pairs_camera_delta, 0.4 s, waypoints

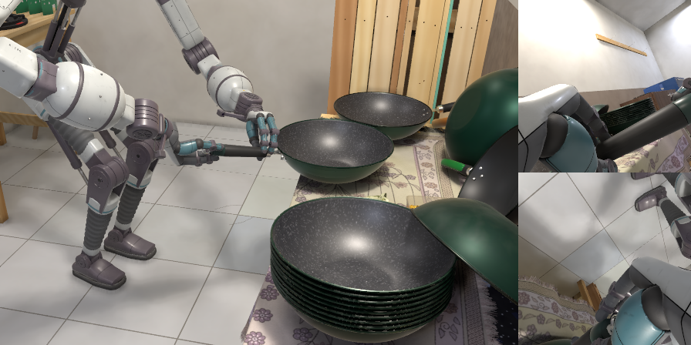R -128 -56 1577, 92 3 39, -36 45 82, 25, tips 21 28 153, 30 72 155, 5 75 154. L 10 -63 1635, 9 91 -42, -40 41 82, 23, tips 22 -37 153, 29 -80 155, 6 -81 154. Base. Camera 1347, 2 -89 -46

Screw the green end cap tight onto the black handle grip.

R: position x=+0 y=-2 z=+1 rotation rx=+8.0 ry=+0.2 rz=+3.0 grip=-15 thumb thumb_x=+2 thumb_y=+10 thumb_z=-1 index index_x=-1 index_y=-6 index_z=-2 middle middle_x=+0 middle_y=-4 middle_z=-2 | L: position x=+0 y=+0 z=+0 rotation rx=+0.0 ry=-0.1 rz=+0.0 grip=-15 thumb thumb_x=+3 thumb_y=-20 thumb_z=-6 index index_x=+1 index_y=+14 index_z=-4 middle middle_x=+0 middle_y=+6 middle_z=-2 | base forward=+0 left=+0 turn_left=+0.0
